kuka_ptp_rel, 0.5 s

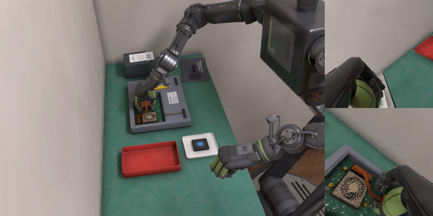R joints 67 50 -88 100 35 -62 74, 542 -236 826, 2 0 -100, 99 -15 2, 22, tips 15 29 124, 23 65 125, 6 65 125, -10 40 66, -21 39 60. L joints 35 97 -53 127 33 -18 58, 447 341 977, 40 -12 -91, -88 25 -42, 0, tips 22 -44 81, 17 -48 125, 6 -44 74, -10 -40 66, -22 -39 60. Torso joints 417. Base. Camera 727 1036 1769, -16 -79 -60, -96 25 -8

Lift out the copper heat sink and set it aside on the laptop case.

R: PTP_REL {A1 0.05, A2 0.00, A3 0.03, A4 0.07, A5 0.06, A6 -0.09, A7 -0.01}
R: GRIP(6.5)
R: SET_thumb({thumb_x -0.5, thumb_y 8.5, thumb_z 0.1})
R: SET_index({index_x 0.1, index_y -8.7, index_z 0.1})
R: SET_middle({middle_x 0.0, middle_y -8.7, middle_z 0.2})
L: PTP_REL {A1 -0.01, A2 -0.02, A3 0.03, A4 -0.02, A5 0.05, A6 -0.02, A7 -0.05}
